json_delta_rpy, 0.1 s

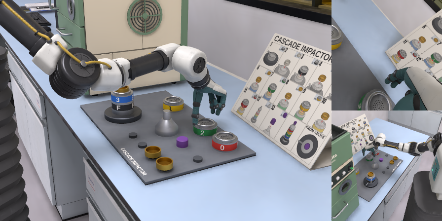R 498 -541 65, 0 0 -100, 99 -12 0, 87, tips 15 -4 124, 24 98 126, 6 98 125, -10 40 66, -21 39 59. Base. Camera -551 -1095 581, 77 51 -39, 56 -83 0

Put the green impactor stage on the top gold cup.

{"arm": {"position": {"x": -1.0, "y": 0.1, "z": -8.8}}}
